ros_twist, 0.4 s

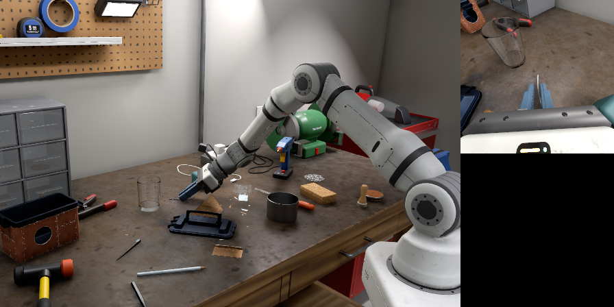R 647 -439 915, 77 9 -64, 11 -99 0, 13. Camera 466 849 1481, 3 -95 -31, -100 -4 4

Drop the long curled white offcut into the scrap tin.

twist: {linear: {x: 0.000, y: -0.001, z: 0.000}, angular: {x: 0.00, y: 0.00, z: 0.00}}
gripper: {position: 0.003}
